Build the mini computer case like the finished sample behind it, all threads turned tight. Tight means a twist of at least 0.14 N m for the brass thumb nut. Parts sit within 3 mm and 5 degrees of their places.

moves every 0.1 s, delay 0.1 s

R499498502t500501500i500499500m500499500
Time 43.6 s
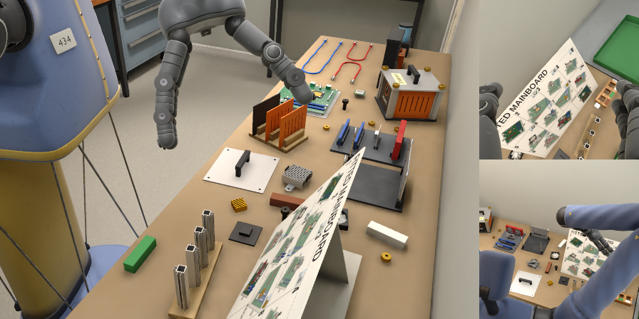C535 R499562368531575441405523480152t500408677i515590678m485590678e403442359

R499497504502499501500t500509500i500491500m500491500
R499495506505498503500t500512500i500488500m500488500
R499493510510497505500t500511499i500489499m500489499
R499493514514496507500t500508499i500490499m500490499
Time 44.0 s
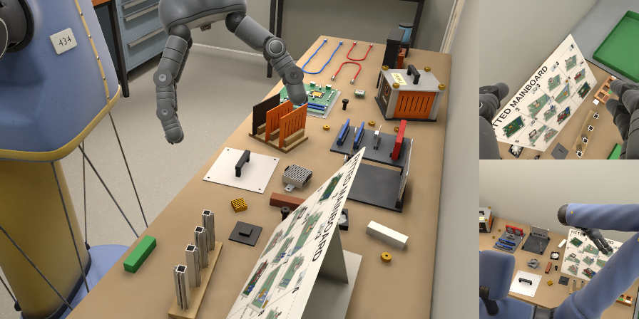C535 R499562370529579446404521480138t500419677i515579679m485579679e401443357

R499495517518495510500t500506500i500489500m500489500
R499497521522493512500t500506500i500488500m500488500
R499498521523493511500t500506500i500488500m500488500
R499500519521493509500t500507500i500488500m500488500
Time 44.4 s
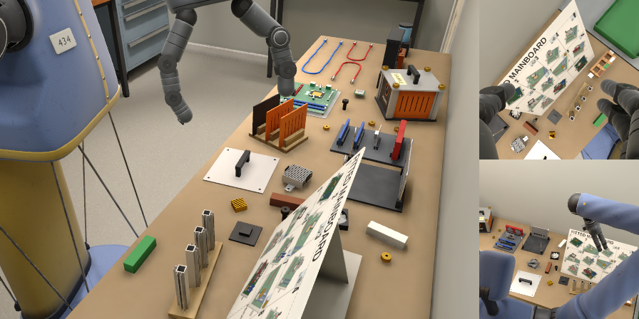C535 R498561378520594472404513476116t500427677i515566678m485566678e394450347

R499502515516495507500t500508500i500488500m500488500
R499503512512496505500t500509500i500488500m500488500
R500501508508498503500t500509500i500488500m500488500
R499500504503499501500t500509500i500488500m500488500
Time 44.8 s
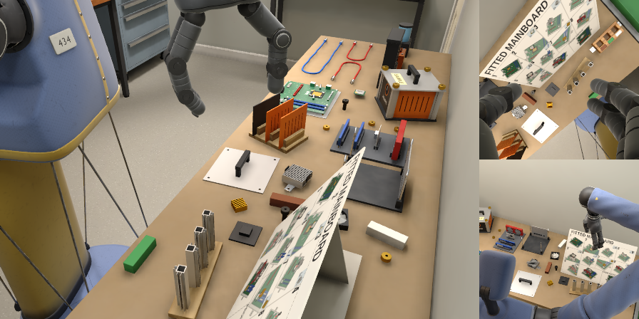C535 R498562384512599493404509472092t500437677i515551678m485551678e392457338

Rt500510500i500488500m500488500
Rt500510500i500488500m500488500
Rt500511500i500488500m500488500
Rt500512500i500488500m500488500
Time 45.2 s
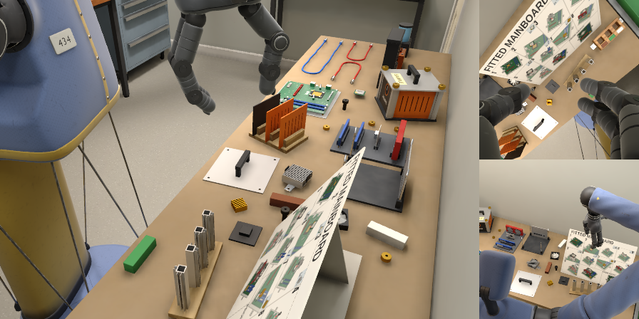C535 R498562384511599495405509472065t500449677i515537678m485537678e392458337

Rt500512500i500495500m500495500
R499498502t500512500i500495500m500495500
Rt500512500
Rt500503499i500496499m500496499
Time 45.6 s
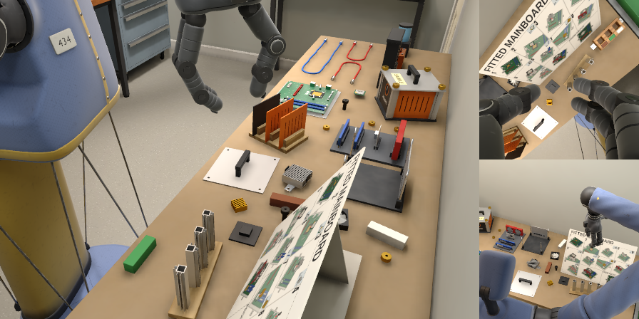C535 R498562384511599495405509472042t500464677i515528678m485528678e392458337

Rt500510497i500490498m500490498
Rt500503500i500498500m500498500
Rt500510498i500495499m500495499 B500501498
Rt500499501i500503501m500503501 B502506488
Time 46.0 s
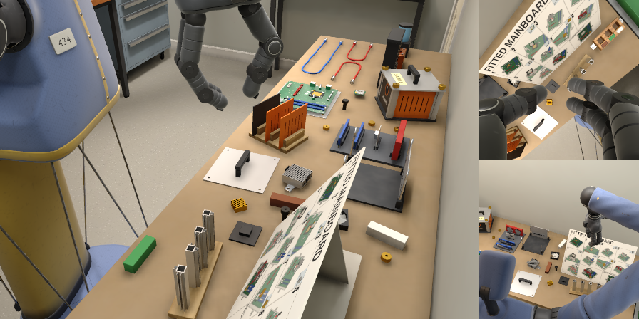C535 R498562384511599495405509472028t500472676i515522677m485522677e392458337

Rt500499501i500505501m500505501 B505515471
Ri500505501m500505501 B509523454
B510528445
B510527446
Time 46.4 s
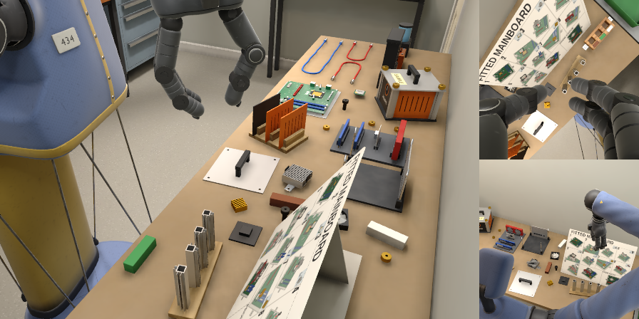C535 R490562378511599494402509481031t500472676i515526678m485526678e383458341

B508523454
B505515469
hold
hold
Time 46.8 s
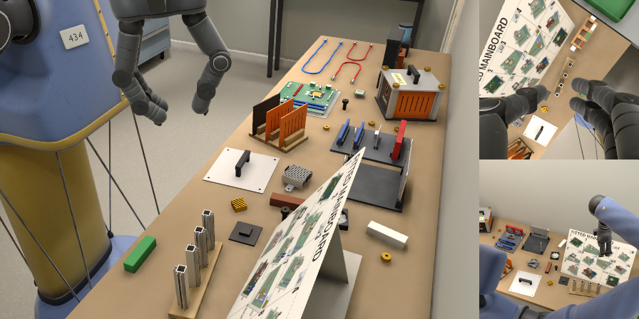C535 R480562373510599492401509493032t500472676i515526678m485526678e367459349

hold
hold
R500497505
hold
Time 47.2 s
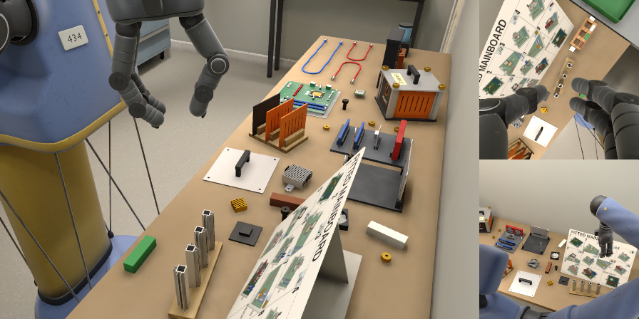C535 R480562373510599493401509493032t500472676i515526678m485526678e367458349

hold
hold
hold
hold
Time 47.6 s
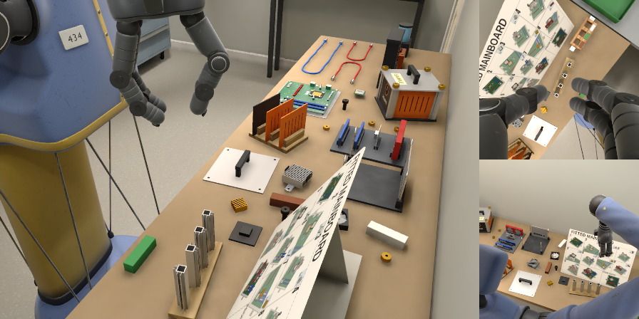C535 R480562373510599492401509493032t500472676i515526678m485526678e367458350

R499498502
R498498501
R497497499500501499500
R497497498500502499500
R496497497500502499500
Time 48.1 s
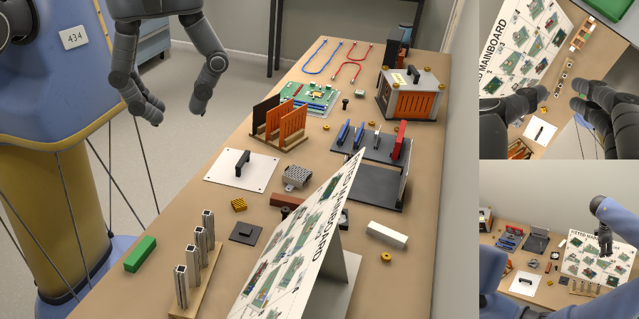C535 R480562373510599492401510493032t500472676i515526678m485526678e366459349

R496496497500502499500e492502499
R495496497500502499500e491502499
R494495496500503499500e490503498
R493496494500503499500e488505497
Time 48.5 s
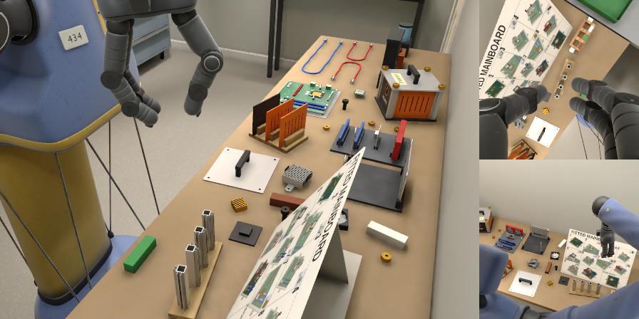C535 R478561371512599493401511496032t500472676i515526678m485526678e363459349

R493495493501503499500e486505497
R492495493501504498500e485506497
R491495493501504498500e484506496
R491495493500504498500e484506497
